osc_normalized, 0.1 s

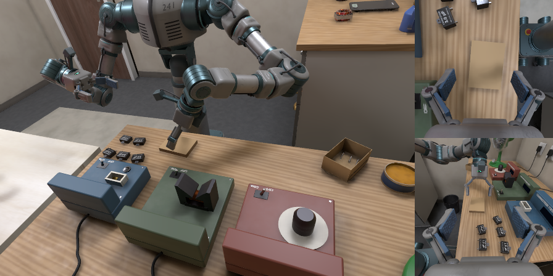R 430 -47 189, 14 97 -22, 99 -11 12, 96. L 444 180 52, -3 -47 -88, -100 7 0, 96. Camera 952 516 515, -70 -33 -63, -32 94 -13

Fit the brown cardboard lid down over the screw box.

[0.000, 0.001, 0.000, 0.000, 0.000, 0.000, -1.00, 0.003, -0.001, -0.004, 0.000, 0.000, 0.000, -1.00]
